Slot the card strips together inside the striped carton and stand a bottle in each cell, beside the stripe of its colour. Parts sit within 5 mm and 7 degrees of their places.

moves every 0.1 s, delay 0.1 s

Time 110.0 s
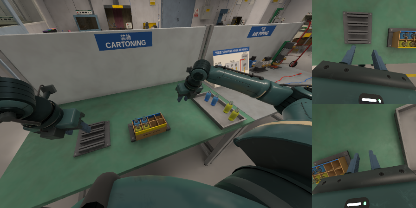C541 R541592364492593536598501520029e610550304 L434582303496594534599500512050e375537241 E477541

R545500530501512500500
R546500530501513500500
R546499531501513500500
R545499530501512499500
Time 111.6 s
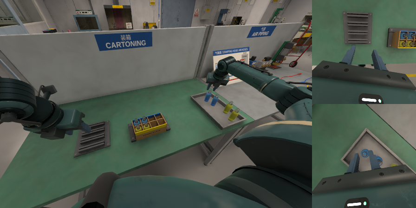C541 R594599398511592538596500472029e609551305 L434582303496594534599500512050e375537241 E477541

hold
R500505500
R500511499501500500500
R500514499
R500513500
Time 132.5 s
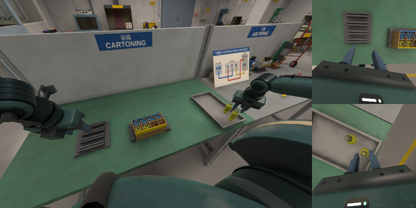C541 R615605352518594528584500445029e627527269 L434582303496594534599500512050e375537241 E477541

hold
R500501500
R500500500500500500470
hold
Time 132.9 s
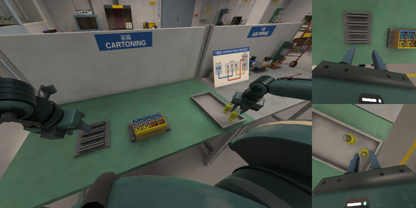C541 R615606352518594528584500445029e627527269 L434582303496594534599500512050e375537241 E477541

hold
hold
hold
hold
R500494500
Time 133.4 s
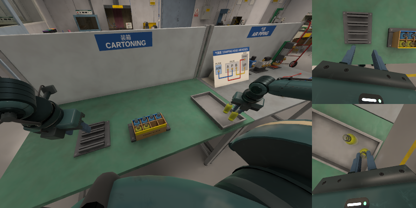C541 R615606352518594528584500445017e627527269 L434582303496594534599500512050e375537241 E477541

R499486500500499500500
R497475499500497500500e501499492
R493467499500495500500
R482467497500492500500
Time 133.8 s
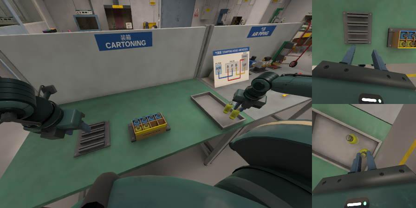C541 R614598352518594529585500448017e627526266 L434582303496594534599500512050e375537241 E477541

R469473495499489501500
R458482493499486501500
R451490492500485500500
R448494491500485500500
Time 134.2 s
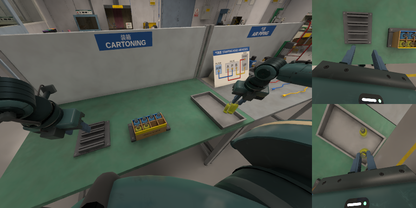C541 R599588350512594531593500464017e627526266 L434582303496594534599500512050e375537241 E477541

R448496491500485500500
R448497491500485500500
R447498491499485501500
R447497491499485501500
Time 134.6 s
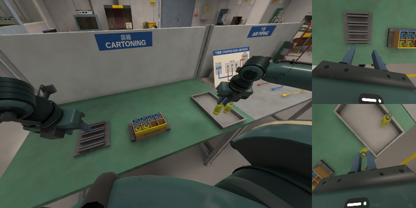C541 R576586346505594533599500486017e626531274 L434582303496594534599500512050e375537241 E477541

R448497491500485500500
R448497491500485500500
R447497491500485501500
R448496491500485501500e477525541
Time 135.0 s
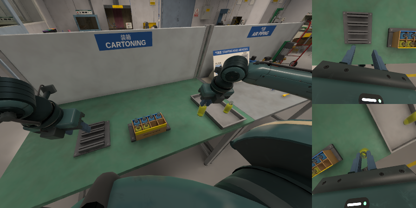C541 R553584342497594533600500509017e620541290 L434582303496594534599500512050e375537241 E477541

R448496491500485500500e472523542
R448496491499485500500e464521543
R447497491499485500500e461519541
R448498491500485500500
